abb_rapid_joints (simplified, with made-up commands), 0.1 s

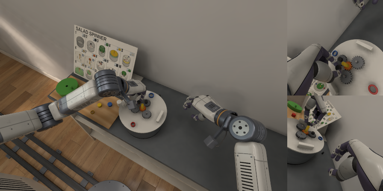R joints 33 46 -27 95 91 -59 -43, 580 -207 198, 17 30 -94, 47 81 35, 27, tips 15 26 124, 24 68 126, 6 68 125, -9 40 66, -21 39 60. L joints 36 12 -42 109 18 -92 29, 534 12 177, -1 0 -100, -94 34 1, 3, tips 16 -33 125, 16 -58 126, 7 -45 63, -10 -43 56, -22 -42 51. Torso joints 811. Base. Camera 241 -194 753, 47 29 -83, 49 -87 -2
T_ROB_R: MoveAbsJ [32.5,46.2,-27.3,94.8,90.6,-58.9,-42.9], v10, fine, tool0;
T_ROB_R: g_MoveTo 26.6;
T_ROB_R: Set_thumb [14.7,26.0,124.4];
T_ROB_R: Set_index [23.9,67.7,125.5];
T_ROB_R: Set_middle [6.3,67.5,125.3];
T_ROB_R: Set_ring [-9.5,40.1,65.6];
T_ROB_R: Set_little [-21.2,38.8,59.6];
T_ROB_L: MoveAbsJ [35.9,12.2,-42.4,108.5,18.4,-92.3,29.5], v10, fine, tool0;
T_ROB_L: g_MoveTo 3.2;
T_ROB_L: Set_thumb [16.4,-33.2,124.7];
T_ROB_L: Set_index [16.3,-58.3,125.5];
T_ROB_L: Set_middle [6.8,-44.5,63.2];
T_ROB_L: Set_ring [-10.4,-42.6,56.1];
T_ROB_L: Set_little [-21.6,-41.6,50.8];
Set_torso [811.0];
Set_base [0.0,0.0,0.0];

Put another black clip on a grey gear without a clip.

T_ROB_R: MoveAbsJ [32.5,46.2,-27.3,94.9,90.5,-58.9,-42.7], v10, fine, tool0;
T_ROB_R: g_MoveTo 26.3;
T_ROB_R: Set_thumb [14.9,25.4,124.4];
T_ROB_R: Set_index [23.9,67.9,125.6];
T_ROB_R: Set_middle [6.3,67.9,125.6];
T_ROB_R: Set_ring [-9.5,40.2,65.7];
T_ROB_R: Set_little [-21.0,38.8,59.6];
T_ROB_L: MoveAbsJ [34.7,13.1,-42.4,110.2,18.2,-92.4,29.8], v80, fine, tool0;
T_ROB_L: g_MoveTo 0.0;
T_ROB_L: Set_thumb [17.9,-47.2,120.6];
T_ROB_L: Set_index [18.3,-44.6,120.6];
T_ROB_L: Set_middle [6.8,-44.5,63.1];
T_ROB_L: Set_ring [-10.7,-43.0,56.0];
T_ROB_L: Set_little [-20.9,-41.2,51.1];
Set_base [0.0,-0.2,0.0];
